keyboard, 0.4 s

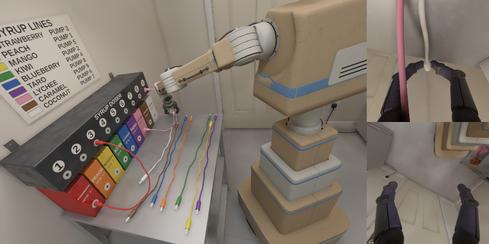R 696 324 954, 0 100 0, -97 0 -25, 126, tips 0 -74 146, 0 74 147. L -206 604 981, -5 87 49, -100 0 -10, 9, tips 0 12 146, 0 -14 147. Base. Camera 609, -13 57 81, 98 22 0

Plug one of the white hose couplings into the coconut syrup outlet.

L> d1 r9 x9
